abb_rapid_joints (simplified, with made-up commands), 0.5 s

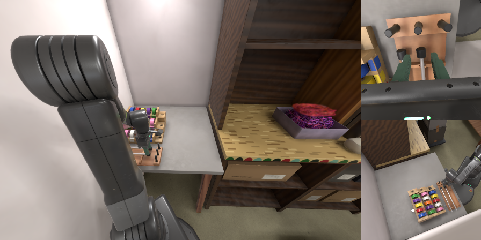R joints 14 21 110 0 49 112, 380 -149 64, 0 0 -100, -81 58 0, 38. Torso joints 469. Base. Camera -97 -49 619, 66 -45 -60, -56 -83 0
MoveAbsJ [14.0,21.2,110.0,-0.4,49.0,112.0], v10, fine, tool0;
g_MoveTo 37.5;
Set_torso [468.9];
Set_base [0.0,0.0,0.0];

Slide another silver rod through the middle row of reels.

MoveAbsJ [14.0,25.6,112.3,-0.5,42.3,112.1], v80, fine, tool0;
Set_base [-0.1,0.0,0.0];
